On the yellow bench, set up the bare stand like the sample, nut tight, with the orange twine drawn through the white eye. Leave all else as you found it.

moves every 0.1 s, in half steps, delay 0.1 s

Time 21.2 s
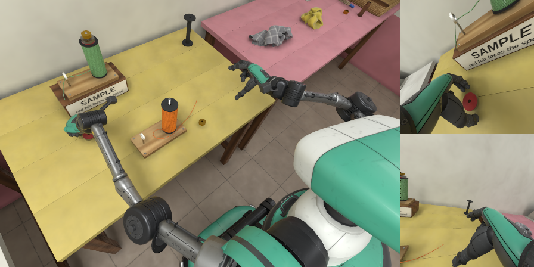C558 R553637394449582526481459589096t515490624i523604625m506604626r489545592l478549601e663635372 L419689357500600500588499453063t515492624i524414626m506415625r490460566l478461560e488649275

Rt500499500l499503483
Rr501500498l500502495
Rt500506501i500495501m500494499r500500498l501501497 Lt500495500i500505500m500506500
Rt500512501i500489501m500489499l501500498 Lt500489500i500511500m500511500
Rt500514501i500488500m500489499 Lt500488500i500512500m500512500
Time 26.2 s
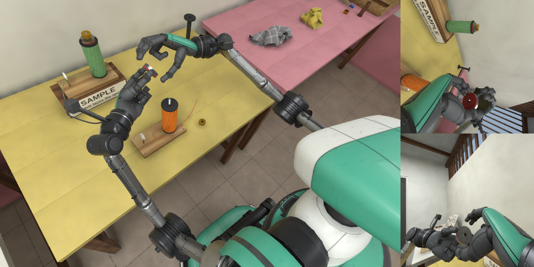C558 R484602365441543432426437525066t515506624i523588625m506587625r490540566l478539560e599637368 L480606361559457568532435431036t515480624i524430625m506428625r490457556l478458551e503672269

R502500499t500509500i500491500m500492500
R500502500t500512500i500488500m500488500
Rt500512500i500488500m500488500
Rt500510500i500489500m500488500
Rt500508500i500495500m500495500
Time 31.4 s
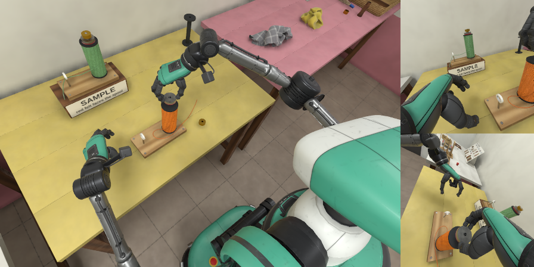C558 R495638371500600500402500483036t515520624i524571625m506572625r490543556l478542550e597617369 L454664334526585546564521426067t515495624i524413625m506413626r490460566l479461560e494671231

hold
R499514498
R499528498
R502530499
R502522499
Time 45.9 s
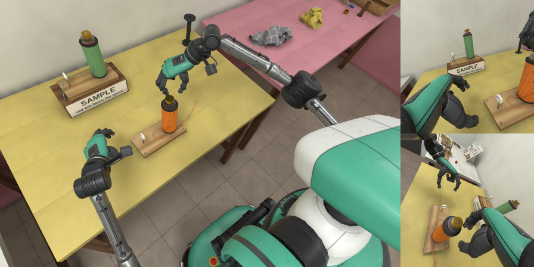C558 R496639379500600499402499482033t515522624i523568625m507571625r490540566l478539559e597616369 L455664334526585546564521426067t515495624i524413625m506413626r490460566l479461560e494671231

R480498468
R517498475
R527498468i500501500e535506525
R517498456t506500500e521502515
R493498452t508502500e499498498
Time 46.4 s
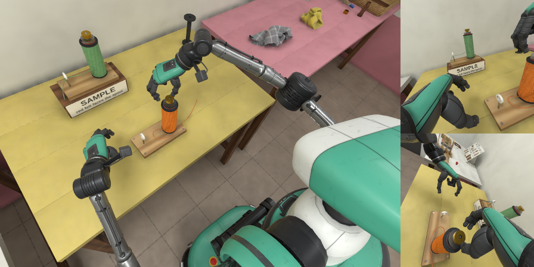C558 R492639372500600500402500482036t509521624i524571625m507572625r490540566l478539559e594616367 L454664335526585546564521426067t515495624i524413625m506413626r490460566l479461560e494671231

R482498457t508506500
R510500467t506510499
R553502483t501507499
R572500502t498501500
R561498513
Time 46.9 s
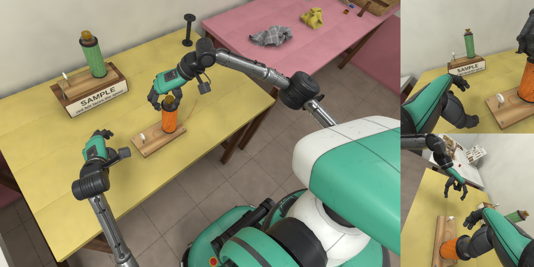C558 R495639363500600500402500482033t518524624i524571625m507572625r490540566l478539559e598617370 L454664334526585546564521426067t515495624i524413625m506413626r490460566l479461560e494671231

R522500517t497498500
R488502515t499499500
R477500519
R482500531m499502501
R489500542
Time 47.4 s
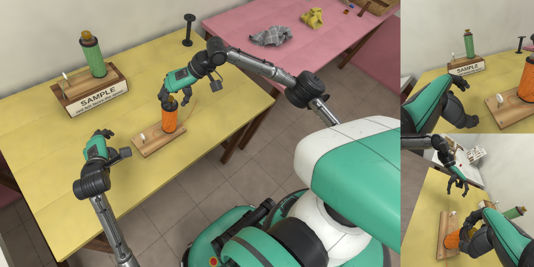C558 R500639366500600500402500481034t515523624i524571625m508572625r490541566l478539559e602618372 L454664334526585547564521426067t515495624i524413625m506413626r490460566l479461560e494671231

R492500548
R497500544m498493498
R505500542m499493499
R518502536i498493500m500498500
R521502529i498490499e518496510
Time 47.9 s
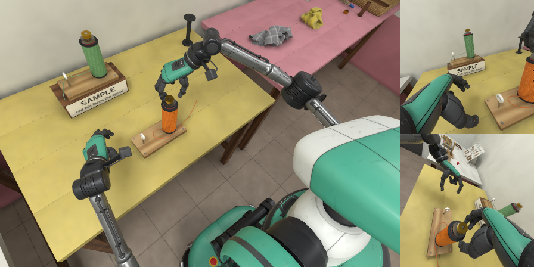C558 R497639375500600499402499481037t515522624i525579626m506571625r490540566l478539559e599618370 L454664334526585546564521426067t515495624i524413625m506413626r490460566l479461560e494671231

R494500516i499488499m501501500
R458498498i500490499m500501500
R437498476i501499500
R442500466i501503500
R480498468
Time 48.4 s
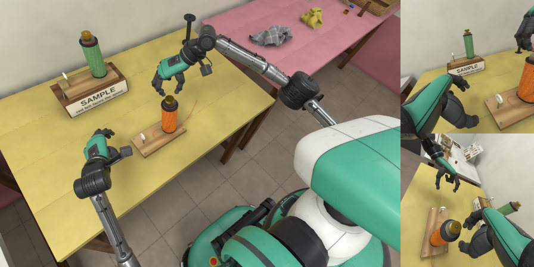C558 R492640377500600499402500482032t515522624i523567625m506571625r490540566l478539559e593615366 L454664334526585546564521426067t515495624i524413625m506413626r490460566l479461560e494671231

R517498475i500503500
R527498468
R517498456t506500501
R493498452t508502501
R480498458t508506500
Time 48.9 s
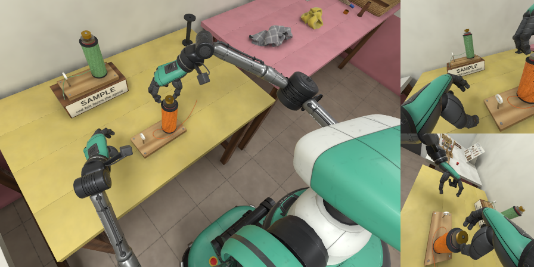C558 R492640370500600500402500482039t510517624i524572625m506571625r490540566l478539559e595617368 L455664335526585546564521426067t515495624i524413625m506413626r490460566l479461560e494671231

R503500467t506509499e510496505
R536502486t502507499
R537500524t498501500
R514500552t497499500
R499500543
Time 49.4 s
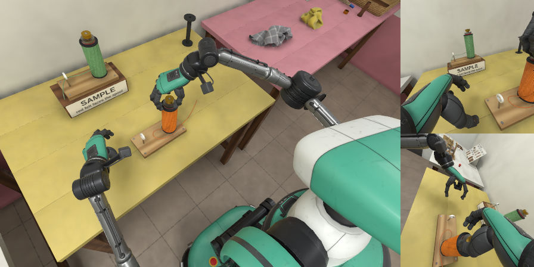C558 R495640365499600500402499482033t518524624i524572625m506571625r490541566l478539559e598617370 L454664334526585546564521426067t515495624i524413625m506413626r490460566l479461560e494671231

hold
hold
hold
hold
hold
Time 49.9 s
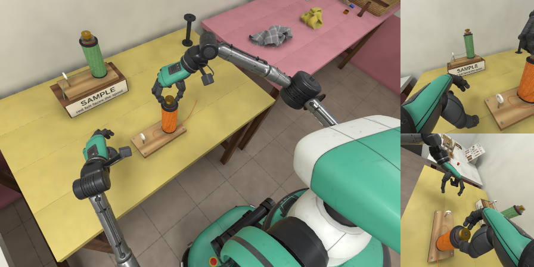C558 R495640371500600500402500482034t516522624i524572625m506571625r490540566l478539559e598617369 L454664334526585546564521426067t515495624i524413625m506413626r490460566l479461560e494671231

R504500483
R508498469
R513498461
R516498466
R531500485
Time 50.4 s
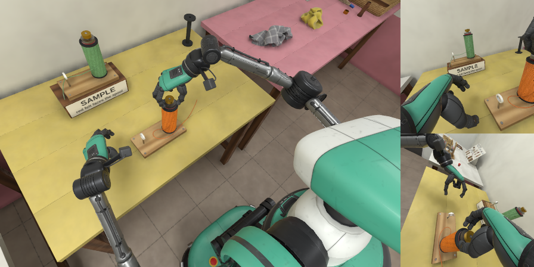C558 R496640365500600500402500482034t515522624i524572625m506571625r490541566l478539559e600617370 L454664334526585546564521426067t515495624i524413625m506413626r490460566l479461560e494671231

R540500507
R520500516
R491500515e491492496
R477500519
R480500532
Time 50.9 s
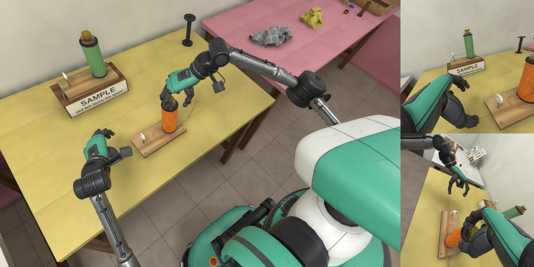C558 R501640365500600500402500482033t515522624i524572625m507570625r490541566l478539559e604618372 L455664334526585546564521426067t515495624i524413625m506413626r490460566l479461560e494671231

R486500545m499501500
R493502549
R498500546m499494498
R504500540i499496500m499494498
R515500535i498492499m500498499
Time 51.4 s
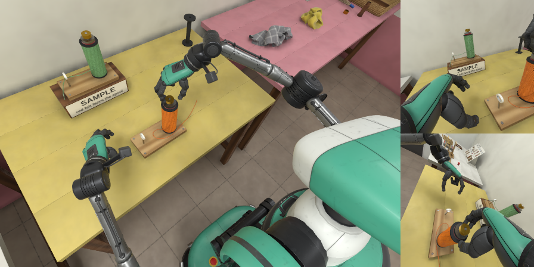C558 R497640374500600499402499481038t515522624i525578626m506573625r490541566l478539559e600617371 L454664334526585546564521426067t515495624i524413625m506413626r490460566l479461560e494671231

R521500529i498489499
R494500516i499487499m500501501
R457500496i499490499
R437498476i500499500
R442500466i501503500
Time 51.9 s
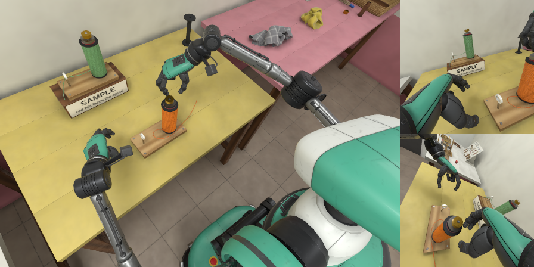C558 R496640379500600499402499482032t515522624i523567625m506572625r490540566l478539559e597617369 L455664334526585546564521426067t515495624i524413625m506413626r490460566l479461560e494671231

R480500468i501504500
R515498476e525500517
R527498468
R516498454t505500501
R493498452t507502501
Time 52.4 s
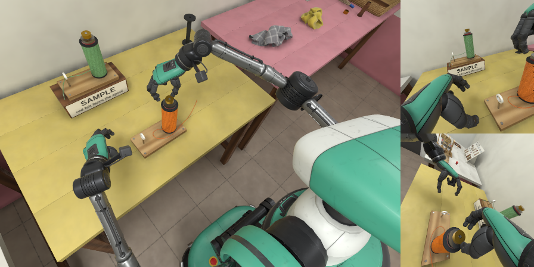C558 R492640372500600500402500482036t510521624i524571625m506572625r490541566l478539559e594616367 L454664335526585546564521426067t515495624i524413625m506413626r490460566l479461560e494671231

R482498457t508506500
R510498467t507510499
R552500481t502508499
R572500502t499501500
R561500513t497499500
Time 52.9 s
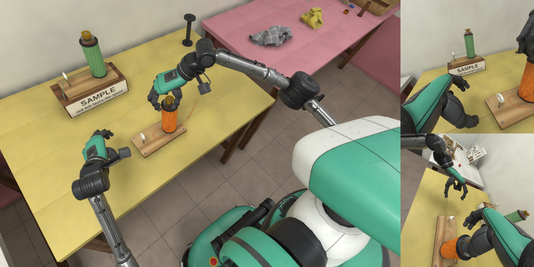C558 R495640363500600500402500482033t518524624i524571625m506572625r490541566l478539559e598617370 L454664334526585546564521426067t515495624i524413625m506413626r490460566l479461560e494671231

R522500517t497498500
R488500515
R477500519
R482500531
R489502545
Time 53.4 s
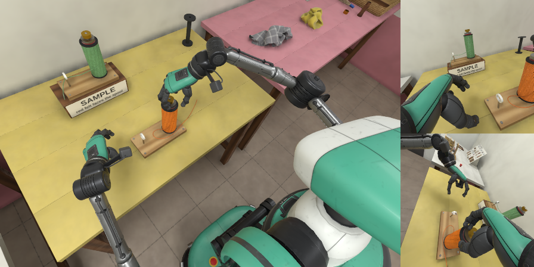C558 R500640365500600500402500481034t515522624i524571625m507572625r490541566l478539559e602618372 L454664334526585547564521426067t515495624i524413625m506413626r490460566l479461560e494671231

R493502549
R497500544m499493498e498492497
R504500540m499493498
R516500537i498493500m500498500
R522500531i498490499
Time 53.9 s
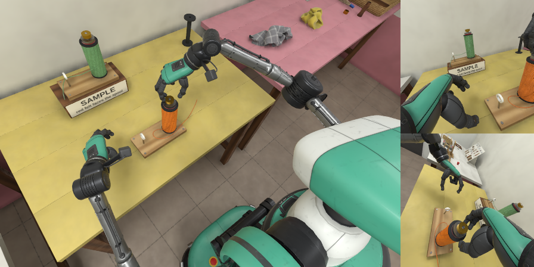C558 R497640375500600500402499481037t515522624i525579626m506571625r490541566l478539559e600617370 L454664334526585546564521426067t515495624i524413625m506413626r490460566l479461560e494671231

R499500517i498488499m501501501
R472498497i499489499
R471498462i500498500m500501500
R488500441i501503500
R500500455
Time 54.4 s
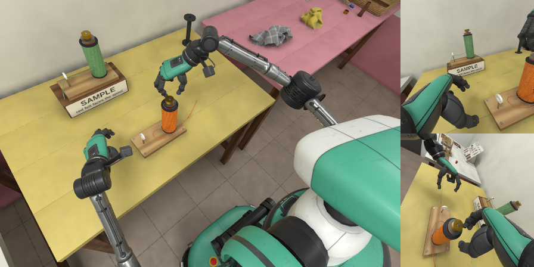C558 R495640376500600500402500482032t515522624i523567625m507571626r490541566l478539559e597617369 L454664334526585546564521426067t515495624i524413625m506413626r490460566l479461560e494671231

R504498483i501502500
hold
hold
R500500500
hold
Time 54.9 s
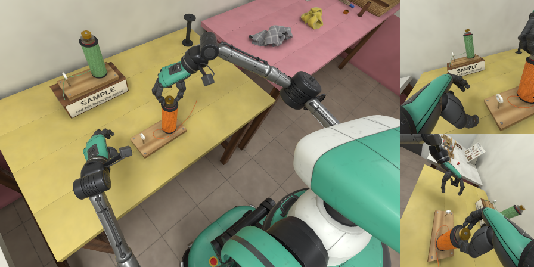C558 R495640371500600500402500482034t515522624i524571625m506572626r490541566l478539559e598617369 L454664334526585546564521426067t515495624i524413625m506413626r490460566l479461560e494671231

Rt500505500i500495500m500495500
hold
Rt500505500i500495500m500494500
Rt500504500i500495500m500494500
Rt500499500i500495500m500499500
Rt501514496i499494498m500493497r500500499l501501499
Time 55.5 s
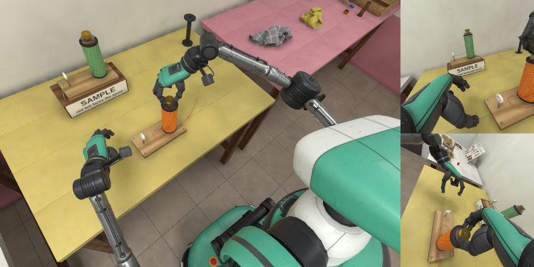C558 R495640371500600500402500482024t515527625i524566626m506566626r490541566l478539559e598617369 L454664334526585546564521426067t515495624i524413625m506413626r490460566l479461560e494671231

Rt503528490i498488496m499487494r500500497l501501498
Rt503533486i497486494m499484492l501500497
R500498500500514500500t502526490i498489496m500487494r500500497l501500497
R500498500500540500500t502526491i498487496m500486495r500500497e517486508
R500498500500558500500l500500498
R500498500500564500500r500500497l500500498
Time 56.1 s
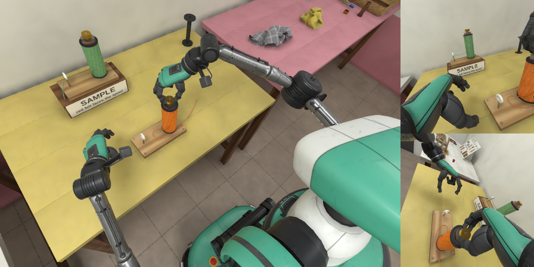C558 R495640371500600500400500495021t515529624i524565625m506565625r490540562l479539556e599616370 L454664334526585546564521426067t515495624i524413625m506413626r490460566l479461560e494671231

R500500500500566500500
R500500500500566500500t503525491i498488496m500487494r500501497l500501498
R501500502500566500500e485472488
R501500502500566500500t504523492i498489497m500488495r500501498l500501498
R501500502500566500500i497490497r500501498
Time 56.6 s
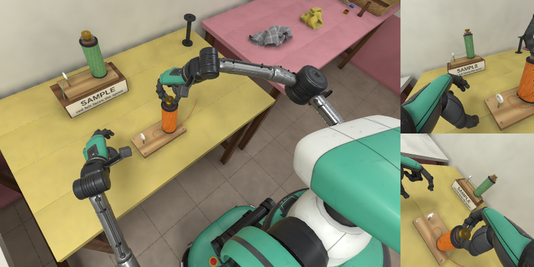C558 R495640371499600500414500552021t514529624i525564625m506566625r490541558l479540553e599610369 L454664334526585546564521426067t515495624i524413625m506413626r490460566l479461560e494671231

R501500502500566500500l500501499
R501500502499568498500t505526491i497488496m499486495r499501499
R501500502499568498500t505529489i498486495m499485494r499501499
R502500503502566499500t506532487i497485495m499483493e452478455
R504500502502566499500t508531487i497486495e455468448
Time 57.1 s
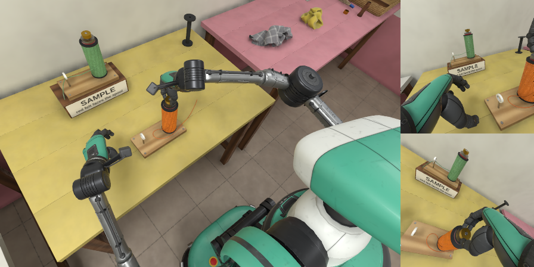C558 R495640370499600499459500591021t513529624i524564625m506566626r490542556l478541551e589607362 L454664334526585546564521426067t515495624i524413625m506413626r490460566l479461560e494671231

R505500504500566500500r500501500
R505498504499568498500t511530488
R507500503499554498500
Rt513529489i497488496m498484493
R507498500500508500500t514528490i497489497
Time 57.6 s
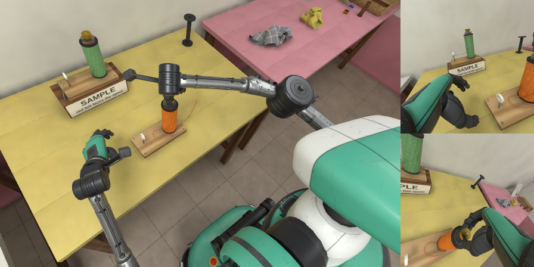C558 R494640370499600500514500599020t509529624i525563625m507566626r490543556l478541551e577604348 L454664334526585546564521426067t515495624i524413625m506413626r490460566l479461560e494671231

Rt515527491i497490497m499485494
Rt515526491m500486494
R506500501499498498500t508514496i498494498m500493497
R501500502500492500500t497501500i500499500m500502501
R498500501500476500500t496500499i500499499m500504501
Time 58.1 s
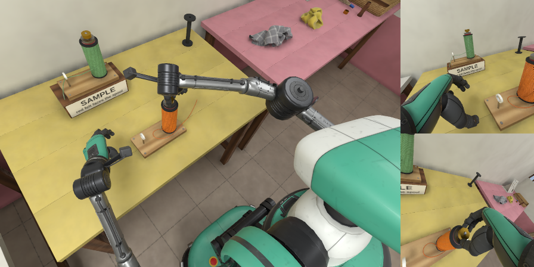C558 R496640370499600500516500599021t513528624i524565625m506563625r490543556l478541551e576604347 L454664334526585546564521426067t515495624i524413625m506413626r490460566l479461560e494671231

R500500500497454499500t497499500i500500499m500504501
R502500499497436499500t499499499i500501499m500504500e551492558
R502500499498424501500t499498500i500502500m500504500
R502500499500418500500t502493500i500508501m500508500r500498503l500499501
R499500498498418501500t504494501m500505500r500499503l501498505
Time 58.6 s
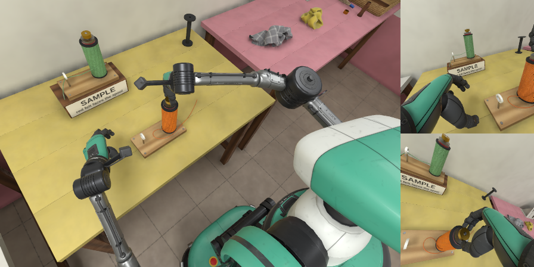C558 R495640371500600500473500596028t509525624i525566625m506569626r490543556l478541551e587603359 L454664334526585546564521426067t515495624i524413625m506413626r490460566l479461560e494671231

R499498498498418501500i499505500r500498506l500499504e554516544
R501498497498418501500t503499500r500500504l500499503
R501498497498416501500l500500502
R499500498498416501500t502501500r500500502
R498498501499436503500r500500502l501500502
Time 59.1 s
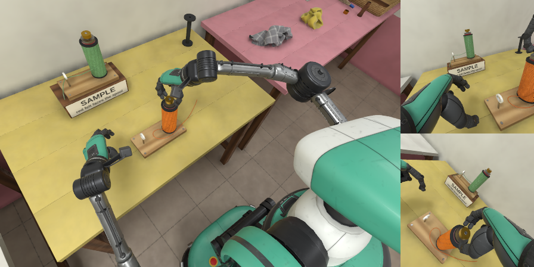C558 R495640371500600500415500552039t514520624i524573625m506574626r490541562l478540556e599608369 L454664334526585546564521426067t515495624i524413625m506413626r490460566l479461560e494671231

R500498500499468503500r500500502
Rr500500502l500500502
Rl500500502
R500500500r500499501
Rr500499501
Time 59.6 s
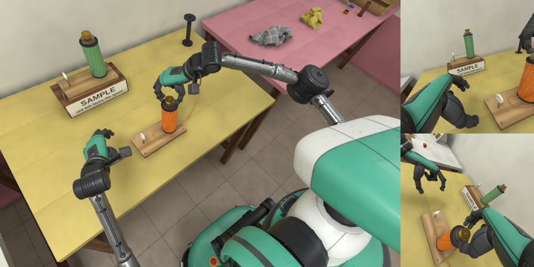C558 R495640371499600500403499525038t515520625i524573625m506574626r490541565l478539559e601611371 L454664334526585546564521426067t515495624i524413625m506413626r490460566l479461560e494671231

hold
R500500500
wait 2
Rt500506500i500495500m500494500
Rt500511500i500489500m500488500
Rt500505499i500498500m500497499
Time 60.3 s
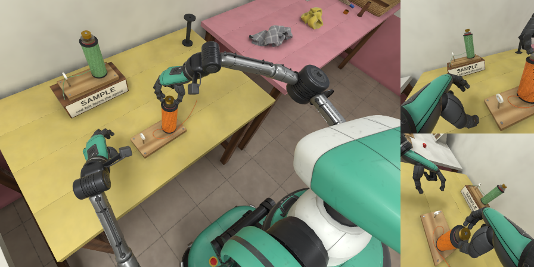C558 R495640371499600500403499525033t515523625i524571625m506571626r490540566l478539560e601612371 L454664334526585546564521426067t515495624i524413625m506413626r490460566l479461560e494671231

Rt501517495i499492498m500492497r500500498l501500498
Rt503530488i498487495m500487493r500500497
Rt504537483i498482494m499482492l501500497
R500498500500514500500t504536484m499483493r500500497e499486498
R500496500499538498500r500500497l501500498
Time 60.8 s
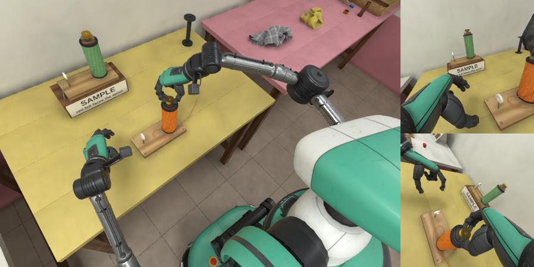C558 R495640371499600500403499526021t515530623i524565624m506565624r490540563l479539557e601612371 L454664334526585546564521426067t515495624i524413625m506413626r490460566l479461560e494671231

R500496500501558497500l500500498
R498496501502566499500r500500497l500500498
R501498502503566501500t510535484m500482492l500500498
R502498503500566500500e469478474
R503498505500566500500t516533486i497488496r500501498l500501498
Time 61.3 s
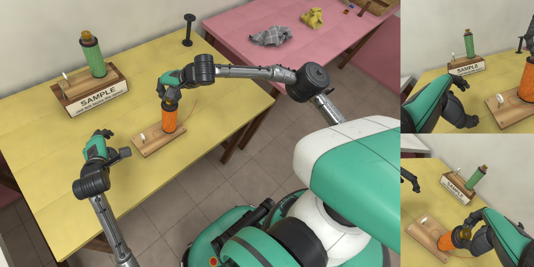C558 R495640370499600500429500570019t505531623i525563624m507567625r490540559l479540554e597606368 L454664334526585546564521426067t515495624i524413625m506413626r490460566l479461560e494671231

R503496505502566499500t519532487r500501498
R503496501502552499500t519531487m498485494l500501498
Rt520529488m498487494r500501499
R497496495500508500500t519527489m499493497l500501499
Rt519524491i497487496m499495498r499501499
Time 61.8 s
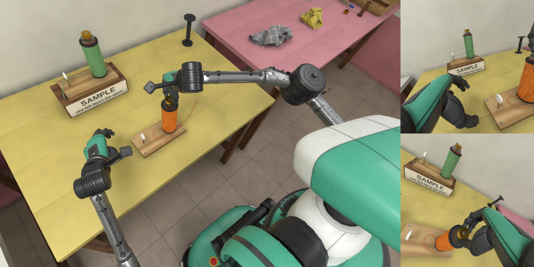C558 R496640371499600501463499593015t507532623i525565625m506560623r490541557l478541551e590604361 L455664334526585546564521426067t515495624i524413625m506413626r490460566l479461560e494671231

Rt519523491m499496498r499501499
Rt510512497i498494498m500498499
Rt499500500i500499500m501500500r501500501
R492494495t500499500i500501500m501501500r501499501
Rt501499500i500501500m500502500
R500484500499494498500t502499500i500502500m500502500
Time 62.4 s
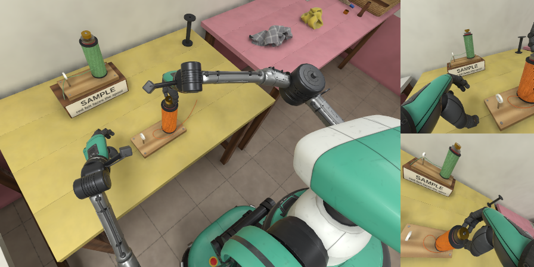C558 R496640371499600501464499593019t505530623i525566625m506561623r490542557l478542551e589603361 L454664334526585546564521426067t515495624i524413625m506413626r490460566l479461560e494671231

R508466509501488497500t503499500i500503500m500502500
R523480528504478495500t505491500i500509500m500509500r500499502l500499501e533486522
R538530549507464493500t506487501i499513500m500514501l501497503
R549568561510454494500t505489501i499509500r499499506l500499504
R551584565510452494500t504494501m500507501r499500504l500499503
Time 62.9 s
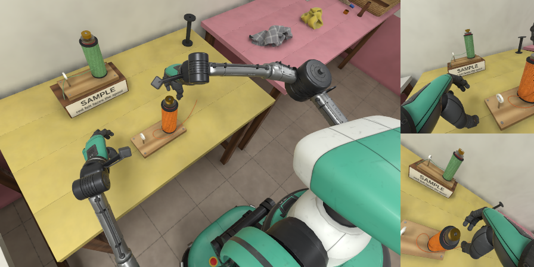C558 R500638377503600504450498586037t510521623i525575625m506571624r491540559l478540552e595602365 L454664334526585547564521426067t515495624i524413625m506413626r490460566l479461560e494671231

R548582564511452491500m500503501r500500503l500500502
R550582563511452491500r500500502l500500502e575536535
R550580563510454494500r500500502e573534529
R550582563510454494500t501500500r500500502l501500502e569538523
R547576558510458494500r500500502e557536516
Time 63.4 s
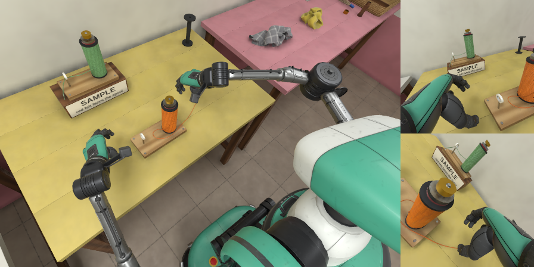C558 R513660395506598516418496556048t514515624i524579625m506578625r490540564l478540557e616613377 L454664334526585546564521426067t515495624i524413625m506413626r490460566l479461560e494671231

R538562549508464495500l500500502
R526542533505474497500l500500502
R512520516
hold
hold
